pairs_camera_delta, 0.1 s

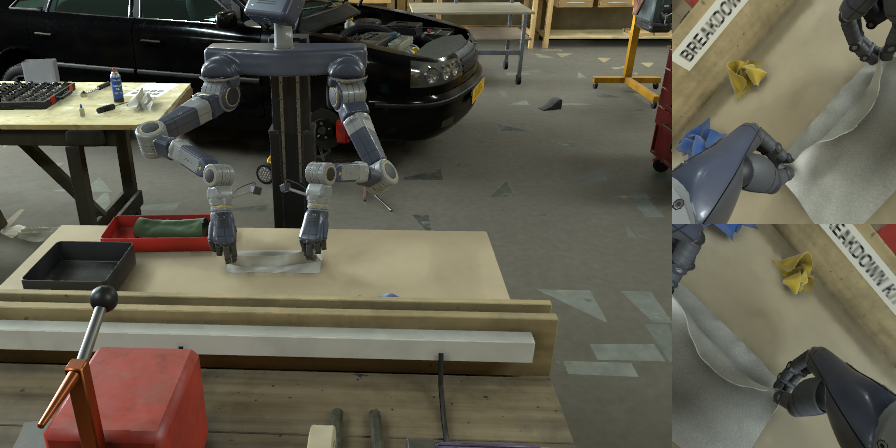R -301 96 1884, -2 80 61, 15 60 -78, 0, tips 16 40 125, 23 53 125, 7 52 127, -10 43 56, -22 42 51. L -71 90 1886, 7 80 60, 25 -60 76, 0, tips 16 -41 124, 24 -50 126, 6 -47 125, -10 -43 56, -22 -42 51. Base. Camera 1744, -1 -90 -43

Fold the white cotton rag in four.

R: position x=+0 y=-1 z=+3 thumb thumb_x=+2 thumb_y=+28 thumb_z=-13 index index_x=-2 index_y=-11 index_z=-5 middle middle_x=-2 middle_y=-16 middle_z=-9 ring ring_x=+0 ring_y=+0 ring_z=+0 little little_x=+0 little_y=+0 little_z=+0 | L: position x=+0 y=-2 z=+2 rotation rx=+0.1 ry=+0.0 rz=+0.0 thumb thumb_x=+3 thumb_y=-26 thumb_z=-12 index index_x=-5 index_y=+15 index_z=-7 middle middle_x=-1 middle_y=+12 middle_z=-7 ring ring_x=+0 ring_y=+0 ring_z=+0 little little_x=+1 little_y=+1 little_z=+0 | base forward=+2 left=+1 turn_left=+0.0
